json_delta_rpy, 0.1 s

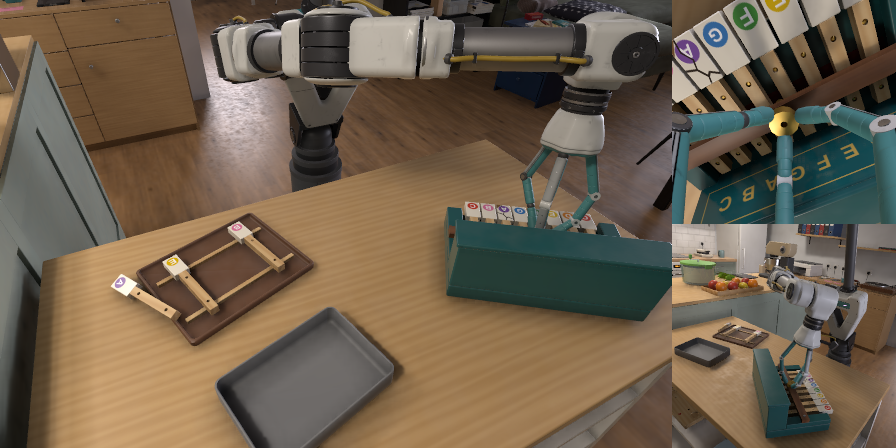R 689 157 74, 16 -10 -98, 99 0 16, 22, tips 0 -17 198, 14 10 198, -15 9 200. Base. Camera 1036 -367 536, -70 29 -65, 39 92 0

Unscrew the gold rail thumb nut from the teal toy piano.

{"arm": {"position": {"x": 0.2, "y": -0.1, "z": -0.6}, "rotation": {"roll": -0.2, "pitch": 0.4, "yaw": 2.6}, "grip": 0.04, "thumb": {"thumb_x": 0.0, "thumb_y": -4.2, "thumb_z": 0.1}, "index": {"index_x": 5.1, "index_y": 5.6, "index_z": 1.9}, "middle": {"middle_x": -7.7, "middle_y": 4.1, "middle_z": 2.9}}}
